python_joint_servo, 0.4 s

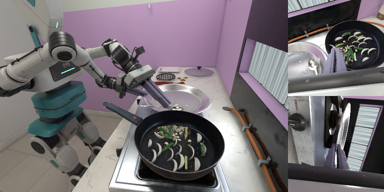R joints 118 -12 -128 105 -140 84 46, 562 53 142, 96 0 -27, 27 0 96, 6. L joints 103 -10 -97 50 -112 56 56, 702 -144 212, 73 -24 -64, -28 -96 3, 5. Torso joints 320. Camera 772 -614 487, -28 85 -45, 96 28 -6
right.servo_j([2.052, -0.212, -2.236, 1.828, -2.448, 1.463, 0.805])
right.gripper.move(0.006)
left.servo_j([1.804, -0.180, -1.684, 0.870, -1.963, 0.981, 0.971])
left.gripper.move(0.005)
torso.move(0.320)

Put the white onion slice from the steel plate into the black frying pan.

right.servo_j([2.051, -0.215, -2.239, 1.828, -2.454, 1.471, 0.810])
right.gripper.move(0.000)
left.servo_j([1.719, -0.215, -1.650, 0.762, -1.921, 0.768, 0.671])
left.gripper.move(0.007)
